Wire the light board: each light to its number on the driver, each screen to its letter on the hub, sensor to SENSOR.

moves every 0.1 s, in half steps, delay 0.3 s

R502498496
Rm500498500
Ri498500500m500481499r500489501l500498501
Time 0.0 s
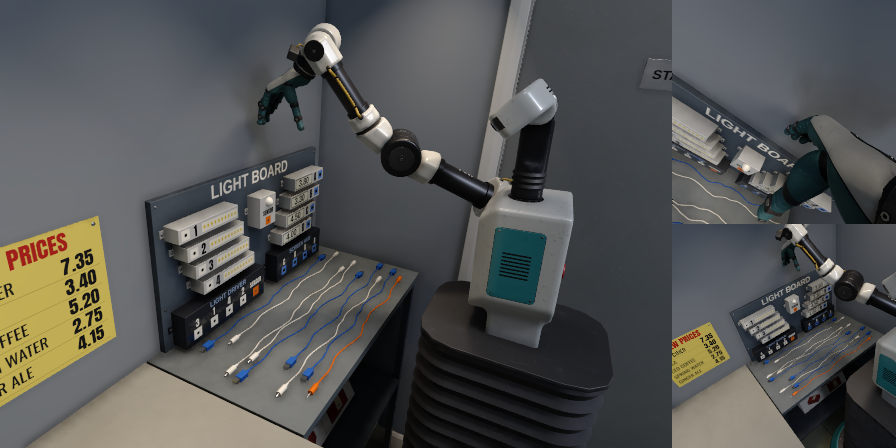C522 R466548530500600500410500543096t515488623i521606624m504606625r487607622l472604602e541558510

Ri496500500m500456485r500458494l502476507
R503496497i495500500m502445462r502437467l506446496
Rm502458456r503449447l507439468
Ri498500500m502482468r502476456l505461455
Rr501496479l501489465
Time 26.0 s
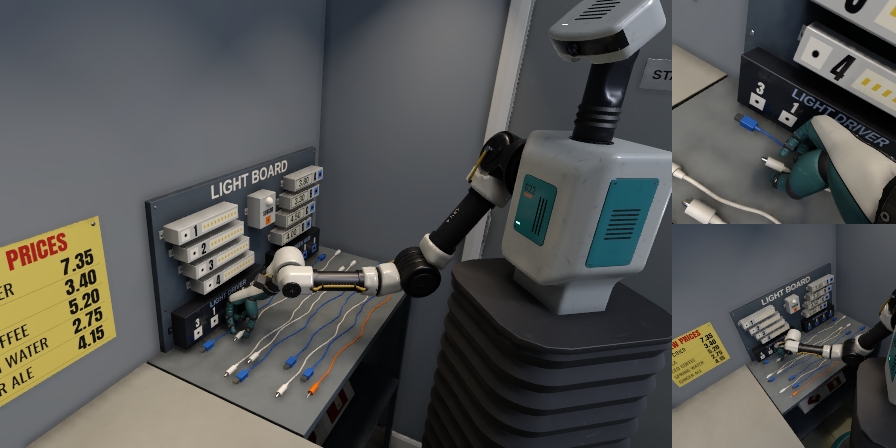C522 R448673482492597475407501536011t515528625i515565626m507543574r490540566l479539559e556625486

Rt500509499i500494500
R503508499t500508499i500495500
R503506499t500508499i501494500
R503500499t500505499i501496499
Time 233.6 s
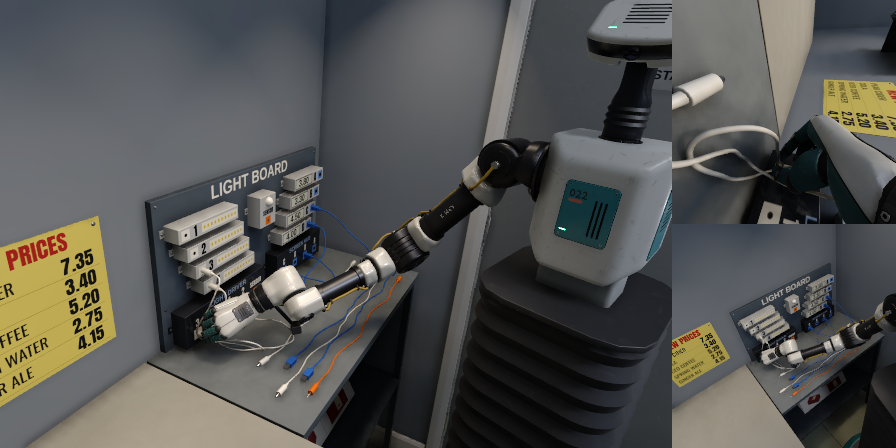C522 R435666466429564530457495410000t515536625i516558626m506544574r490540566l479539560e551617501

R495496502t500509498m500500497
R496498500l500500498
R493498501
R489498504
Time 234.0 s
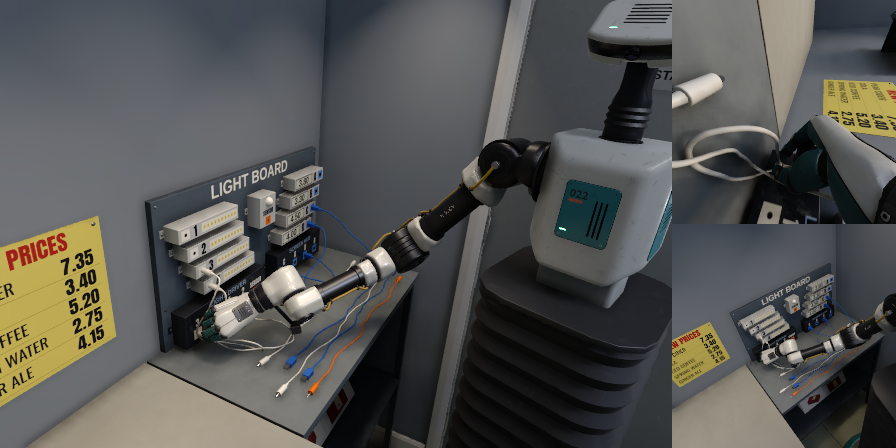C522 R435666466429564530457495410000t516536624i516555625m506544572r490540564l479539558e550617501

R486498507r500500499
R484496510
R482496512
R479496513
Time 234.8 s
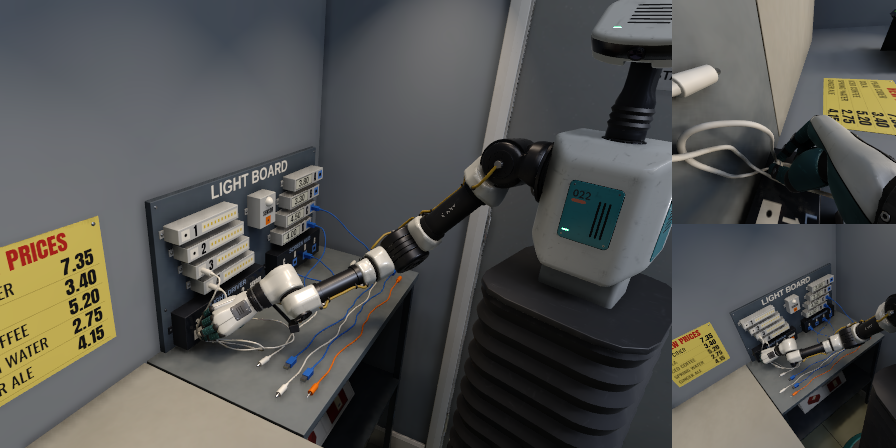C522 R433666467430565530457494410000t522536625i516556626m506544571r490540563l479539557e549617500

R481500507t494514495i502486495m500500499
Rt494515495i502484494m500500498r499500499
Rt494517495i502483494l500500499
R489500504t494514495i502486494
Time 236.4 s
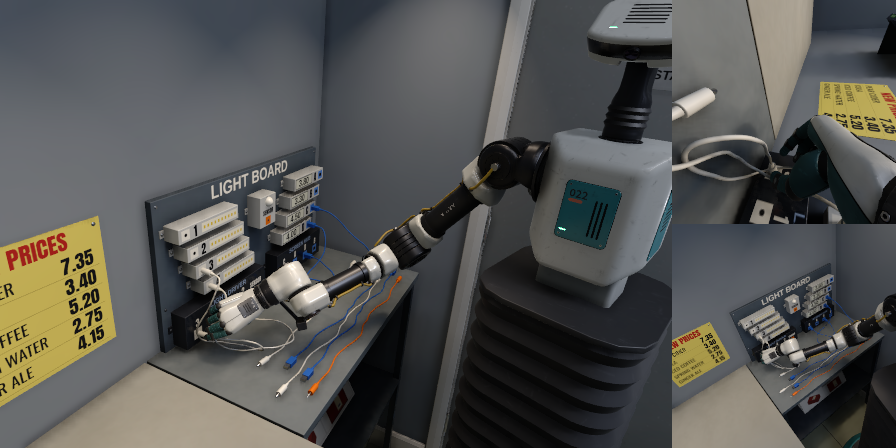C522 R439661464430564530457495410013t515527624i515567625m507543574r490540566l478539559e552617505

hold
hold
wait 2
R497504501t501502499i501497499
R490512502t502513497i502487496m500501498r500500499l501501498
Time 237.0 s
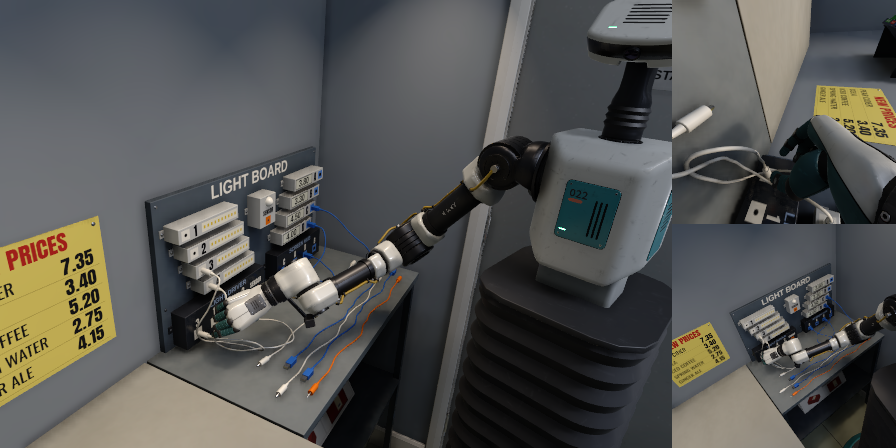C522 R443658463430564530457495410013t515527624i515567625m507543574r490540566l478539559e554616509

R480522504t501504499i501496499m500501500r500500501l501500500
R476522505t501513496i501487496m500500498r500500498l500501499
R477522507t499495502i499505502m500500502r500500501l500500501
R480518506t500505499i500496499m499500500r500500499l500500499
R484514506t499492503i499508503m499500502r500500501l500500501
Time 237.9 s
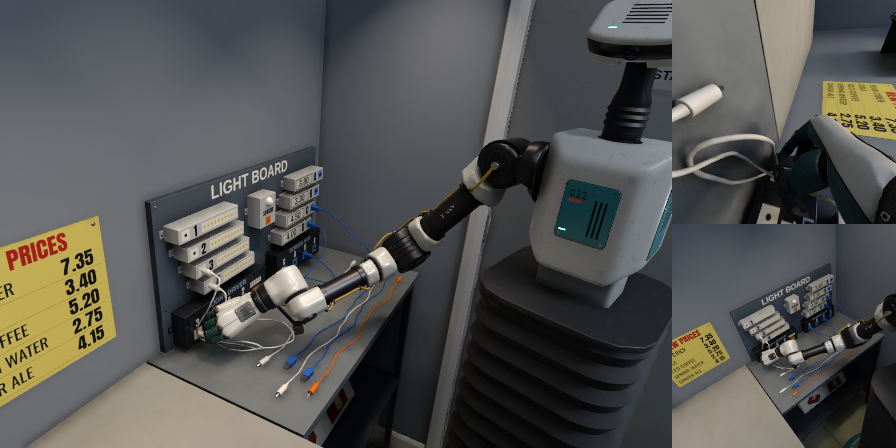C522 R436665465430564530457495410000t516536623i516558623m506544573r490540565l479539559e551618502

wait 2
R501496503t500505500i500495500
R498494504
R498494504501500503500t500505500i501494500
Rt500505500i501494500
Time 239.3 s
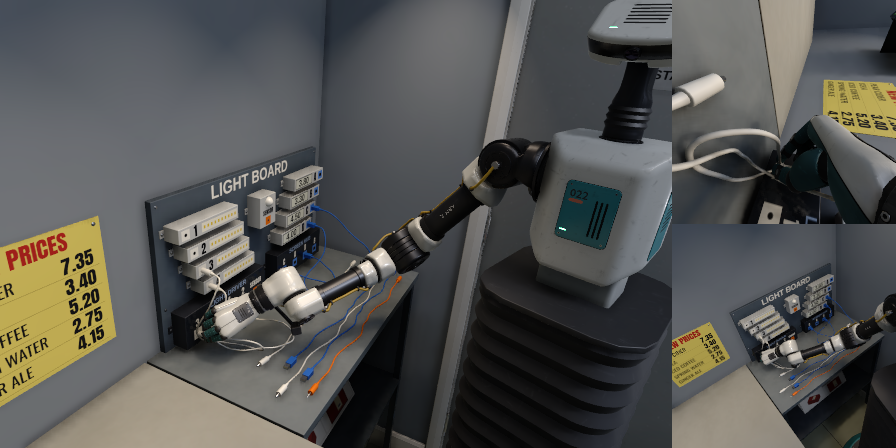C522 R435666466429564530457494410000t516537624i517553625m506544572r490540564l479539557e551617501

R485496509t503530485i506471484m500500497r500500497l501501498
R482496510
R481496513t503532484i506470482m500500497r500501498l500500498
R478498514
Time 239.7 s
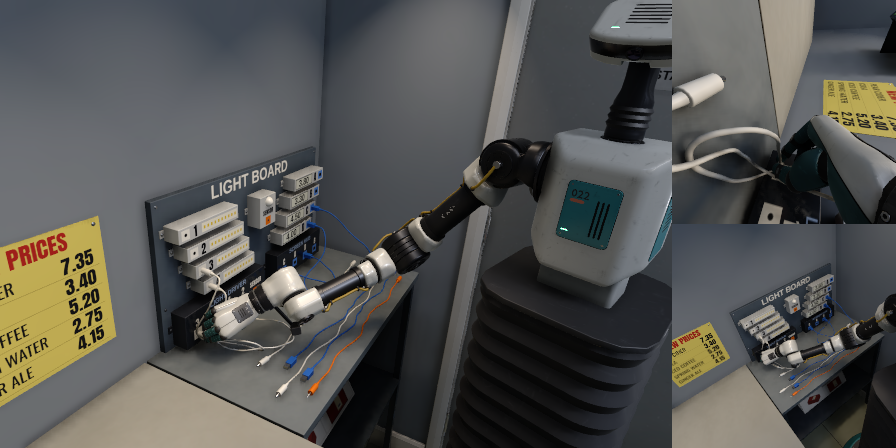C522 R434666466429564530457494410000t516538624i517553625m506544568r490540561l479540555e550617500

hold
Rm500501498r500501498l500501499
hold
hold
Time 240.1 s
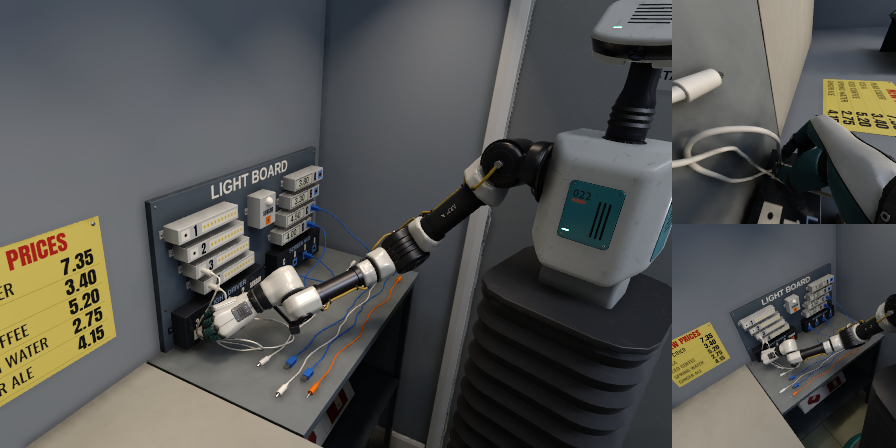C522 R434666466429564529457494410000t517538624i517553625m506544565r490541558l479540552e549617500

R493496506t502529486i504473485r499501500
R504496502t500514494i501488494m500499504r499500503l500500502
R506496501t499496500i499507500m500497506r500499508l500499504
Rt499489501i498513501m500499506l501498507
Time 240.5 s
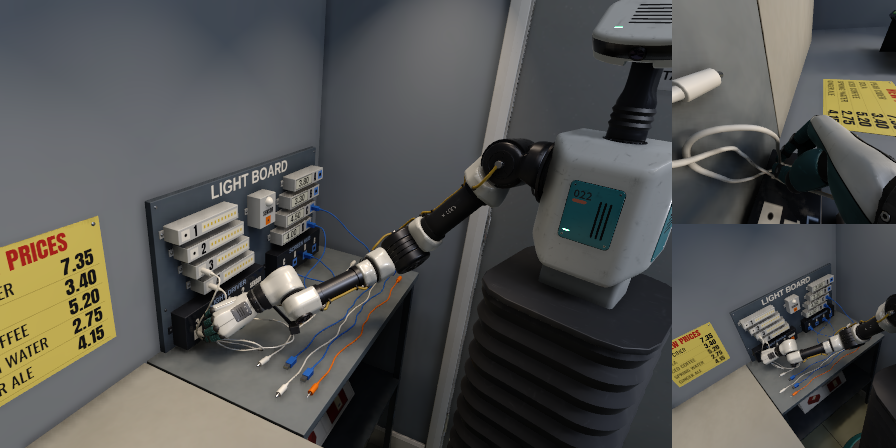C522 R434666466429564529457494410000t517538624i517553625m506545563r490541556l478541551e549617500

R507492499t500488501i499513501
R511486494i498512501m500500502r500500502
R523478488t500497500i499504500m500500502r500500502l500500502
R533472486i500499500m500500502
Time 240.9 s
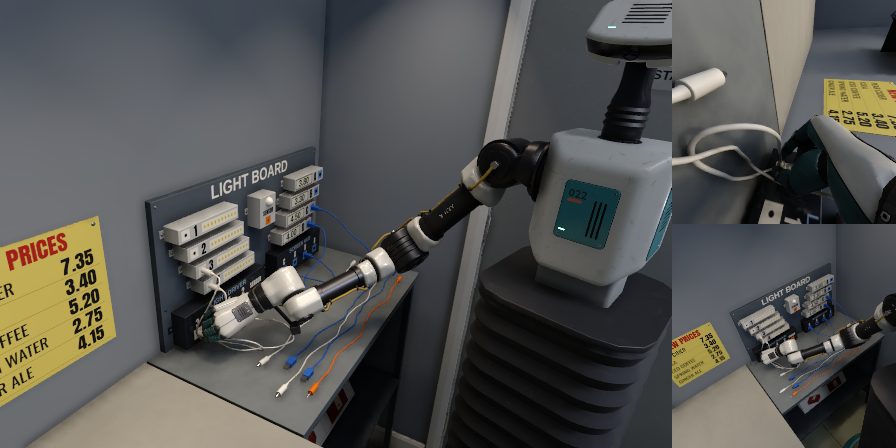C522 R434666467429564530457495410005t515532624i516562625m506543569r490540564l479540557e550617501

R541466481t500501500m500500502
R543464482m500500502
R531474485m500500502
Rm500501502
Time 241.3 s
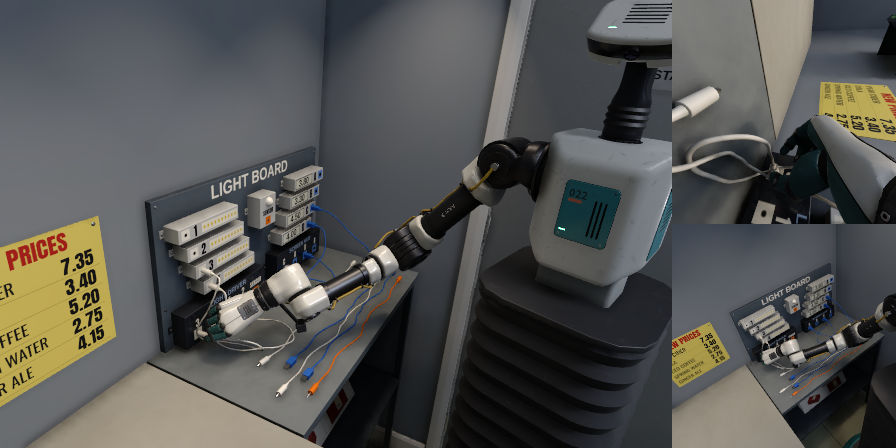C522 R439662464429564530457495410014t515526624i515568626m506543571r490540566l479539560e552617504

R503496497
hold
hold
R489498500504500502500t500505500i500494500
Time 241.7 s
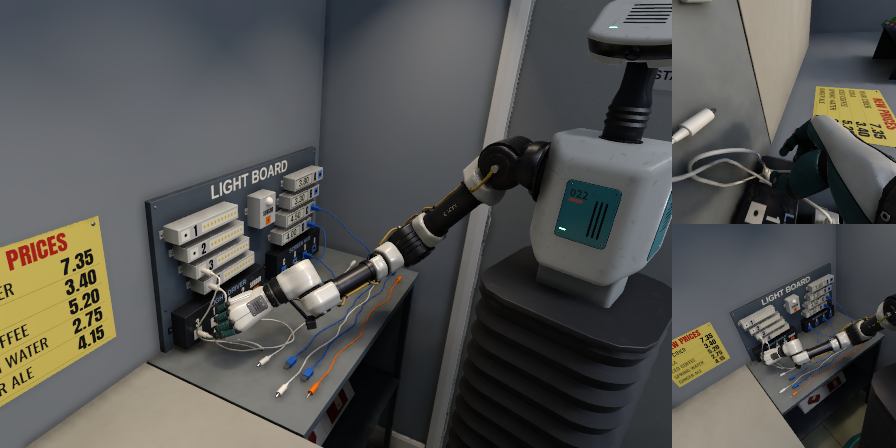C522 R443658462429563530457495410013t515527624i515567626m506543574r490540566l479539560e555617509

R478502501505500502500
R462506502508500506500t500503500i500497500
R454508504511500509500t500508498i501492498m500500499r500500499l500500499
R454506504511500509500t500502500i500499500m500499500r500499500l500499500
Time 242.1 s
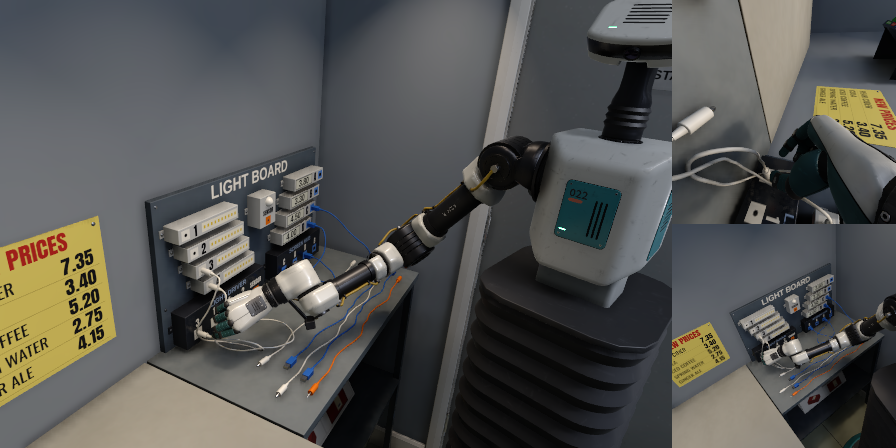C522 R442659462429563531457496410010t515529625i515564626m506544574r490540566l479539560e555617508

R460504506508500506500l500499500
R470502508m500500501r500500501l500500501
R476500509l500501500
R483498508t500499500i500501500
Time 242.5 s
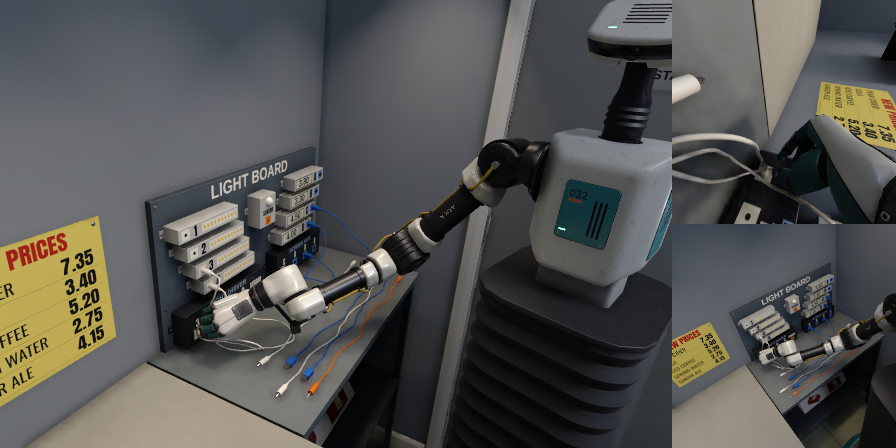C522 R433660464426557535457500410001t515535624i516558625m506543574r490540566l479539559e551618500

R489498506
hold
hold
R497498501t499499500
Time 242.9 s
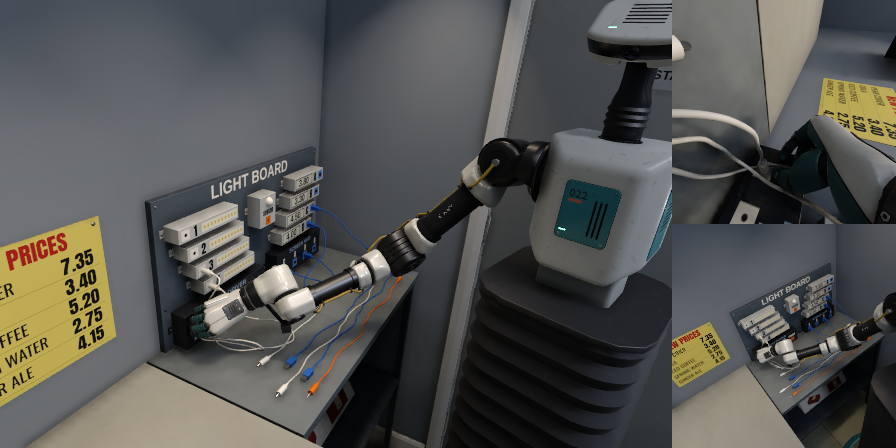C522 R428661465425556535457500410004t516533624i516560626m506544575r490540567l478539560e547617496

Rt498499500
hold
R499498502t498504500i500495500
R504498500t499504500
Ri501494500
Rt499505500i501494500
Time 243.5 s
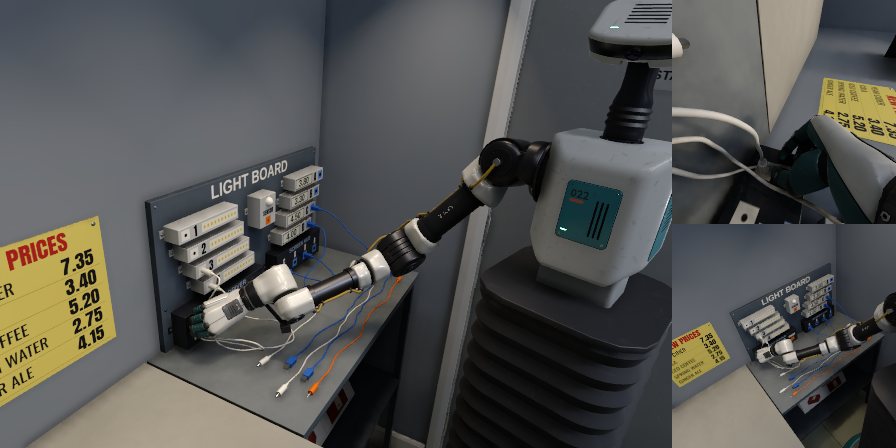C522 R428661465425556535457500410004t516533624i516560625m506544575r490540567l478539560e547617496

R503496497i500495500
Rt499504500i501494499
Rt499505500i501494498
Rt500506500
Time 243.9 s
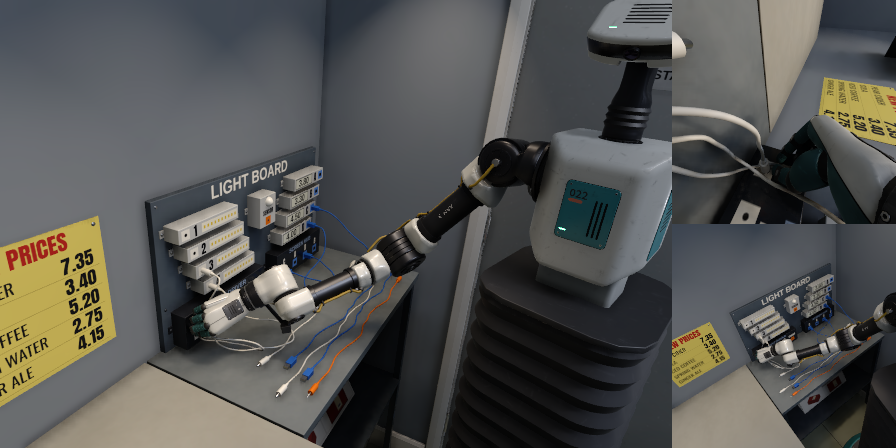C522 R428661466426556536457500410000t516537624i516554626m506544575r490540567l478539560e547617496

Rt499507499
Rt500509499
Rt500508497i501495498m500500499r500500499
R499498497t501513495i502490496m500500497r500500497l501500498
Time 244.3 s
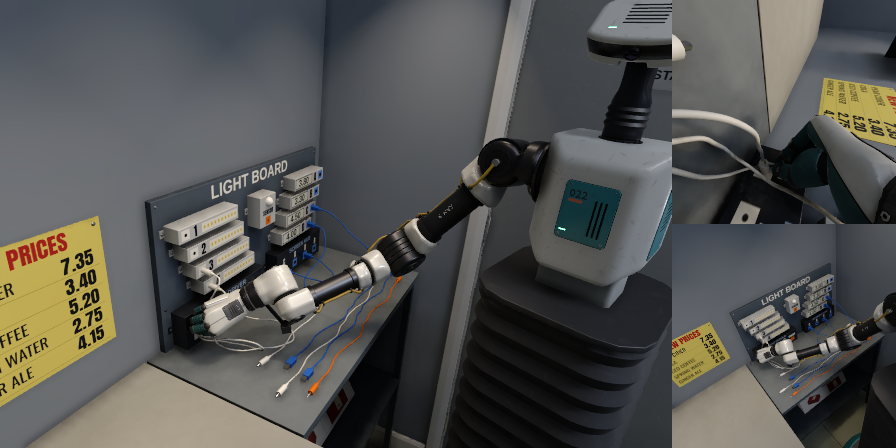C522 R429661465425556536457500410000t515539626i517548625m506544575r490540567l478539560e547617496

R499500493t501520493i502486494
R496502489t501522493i502485494m500500497r500500497l501500497
R497502488m500500497r500500497
R497502488t502522493m500500497r500500497l500500498
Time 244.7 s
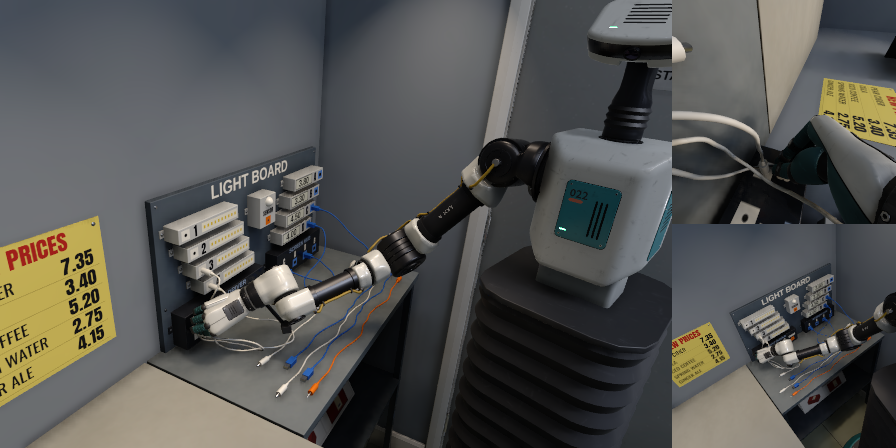C522 R429661465425556536457500410000t515538626i518547624m506544574r490540565l479539559e547617496

R495502487m500500497r500500497l500500498
R495500487m500500497r500500497l500500498
R495500487m500500497r500500497l500501498
R494500484m500500497r500501497l500501498
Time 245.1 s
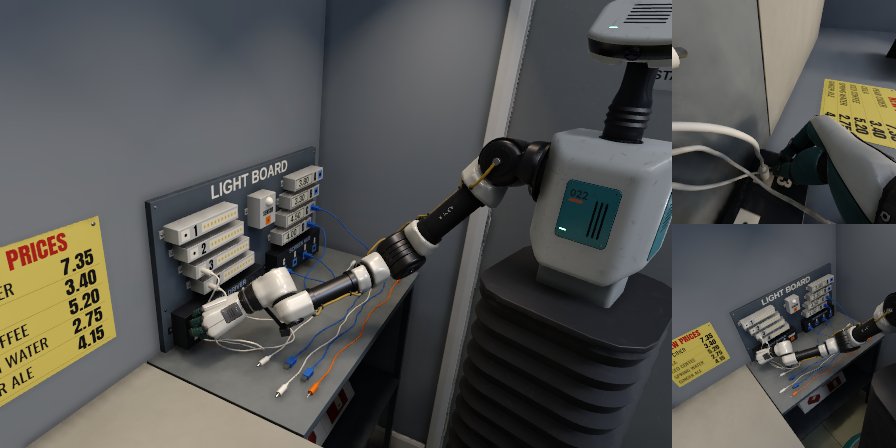C522 R428662463426556536457500410000t514539626i518547624m506544570r490540562l479540556e547618493

R492500483m500500497l500501498
R493498481m500500497l500501498
R497498488m500501498r499501499
R500500496l500501499
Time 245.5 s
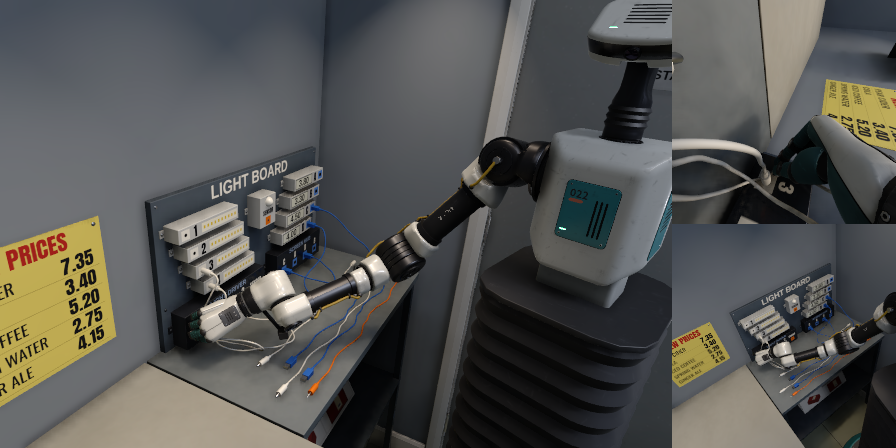C522 R427663462426557536456500410000t514538626i518547624m506544566r491540558l479540553e546618490

Rm500501499r499501499
Rr500501499
Rr500502499
hold
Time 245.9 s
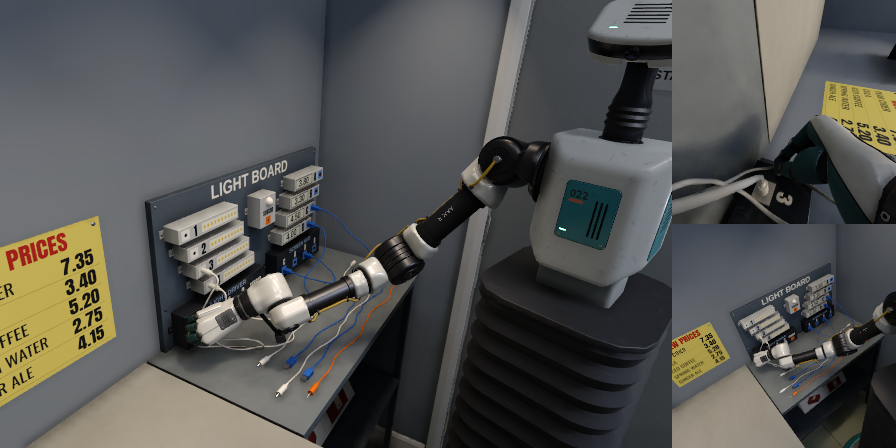C522 R426664459425556536457500410000t513540626i518548625m506545563r490541557l478542552e545618488

hold
hold
hold
hold
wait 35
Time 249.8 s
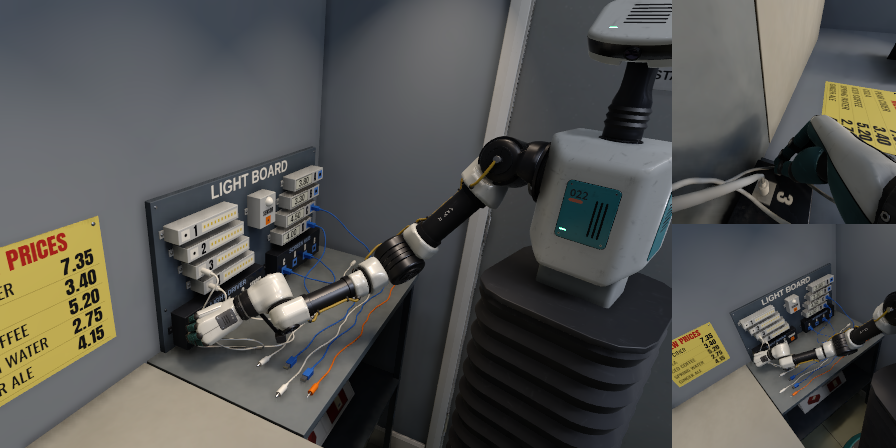C522 R426664459425556535457500410000t512540626i518548625m506545562r490543556l478542551e545618488

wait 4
R503498499t504518494i502486494m500500501
R507496499t503509497i500496498m500499504r500499502l500500501
R514496493t503496498i499509500m500500507r500498506l501498505
R523492488t503491499i498518502m500499510r500498506
R533490484t502491499i498514501m500499508
R540488489i499509500m500500502r500500502l500500502
R544488495498500499500m500500502r500500502l500500502
R542488504495500496500t500499500r500500502
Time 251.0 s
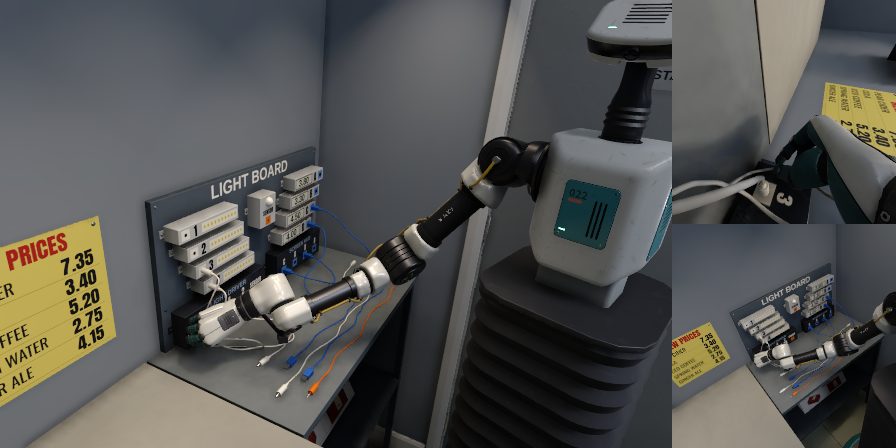C522 R428664458426556536457500410000t515537625i517555625m506544569r490541561l479540555e547619489

R537490515492500494500r500500502l500500502
R534494522489500491500r500500502
R528494521489500491500
R521494516493500492500r500499501l500499501
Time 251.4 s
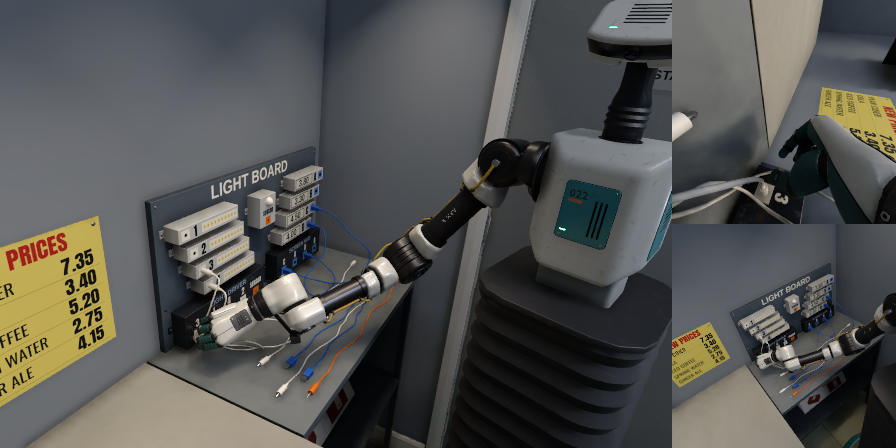C522 R436662457426558535457499410008t515530625i516563625m507544574r490541563l478540558e552620495

R512496508495500496500r500499501
hold
Rl501500500
hold
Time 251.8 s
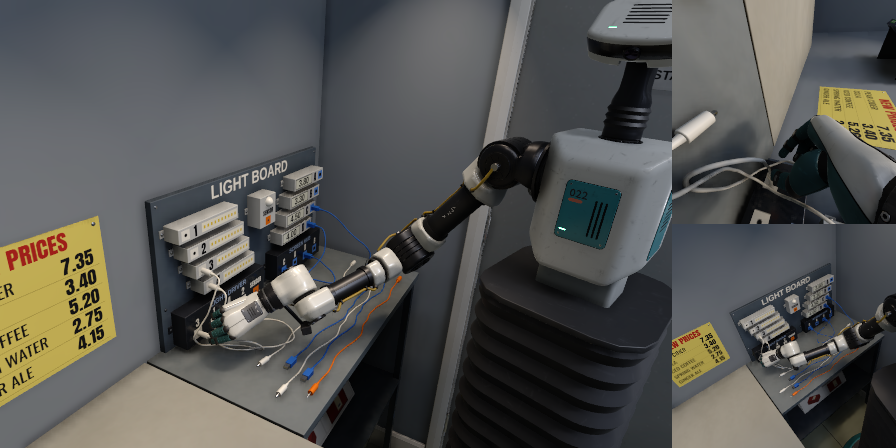C522 R441661461429564531457495410009t515530625i516564625m507544575r490541565l478540559e554618504

hold
R497500503
R490506507
R482512510
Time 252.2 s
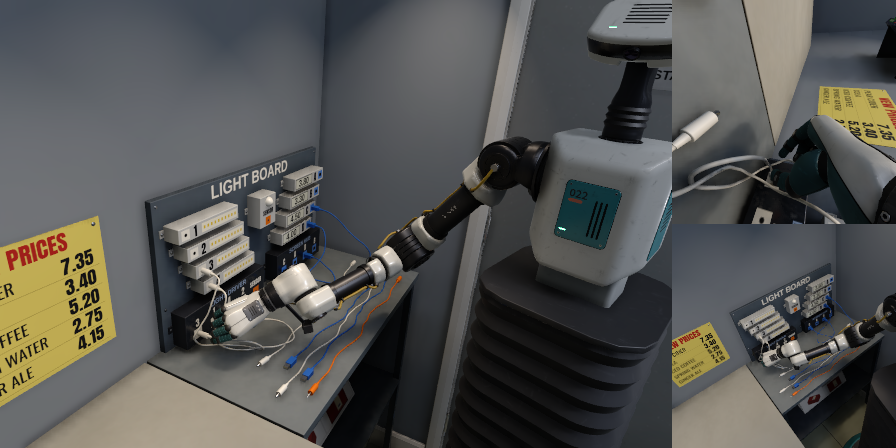C522 R442662461430565530457495410009t515530625i516564625m507544575r490540566l479539560e554618505

R479514513501500503500
R476512514
R479510513
R485508509
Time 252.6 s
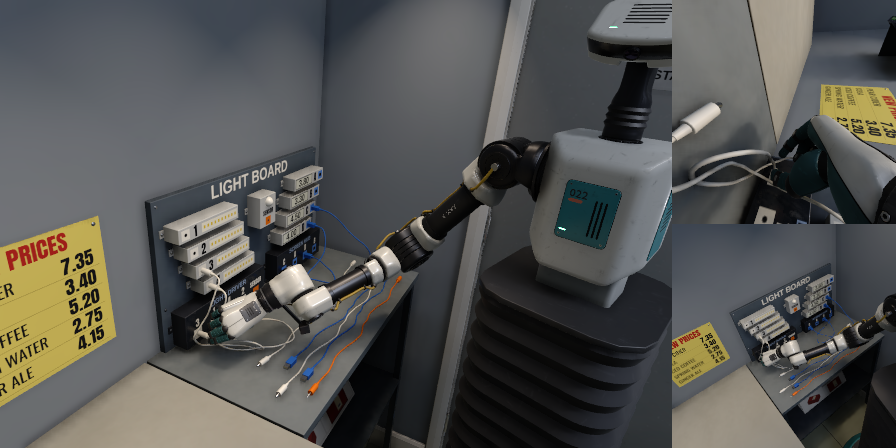C522 R439664463430565530457495410009t515530625i516564625m507544575r490540566l479539560e553618504

R489504506
hold
hold
R503496499
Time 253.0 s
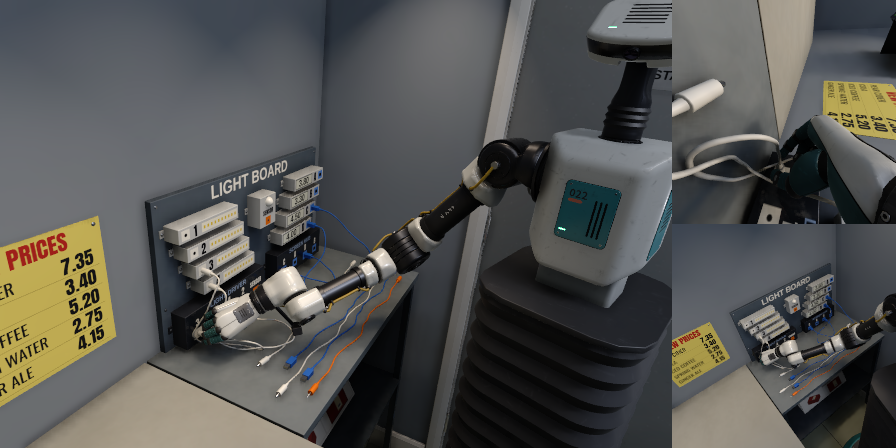C522 R435666465429564530457495410009t515530625i516564625m507544575r490540566l479539560e551618501

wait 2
R503494499t500506500i500496500
R503492499
R501492498t500506500i500496500
Rt500506500i500496500
Rt500500499i501496500
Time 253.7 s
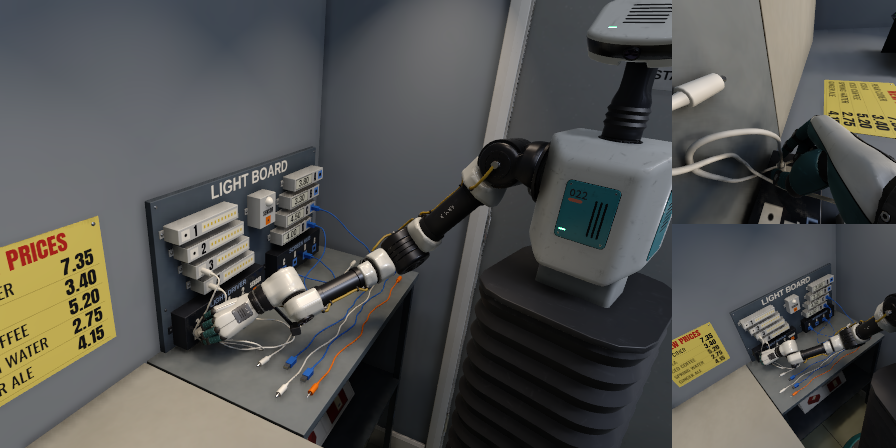C522 R434666466429564530457495410005t515532625i516562625m507544575r490540566l479539560e551618501

Rt500507498i501495499m500500499
R499496502t501520492i503482493m500500497r500500498l500500498
R498496504t501518494i502485494r500500497
R497498503t500511497i501491497m500500497l500500497
R496498505500500500500t500507498i501494498m500500497r500501498
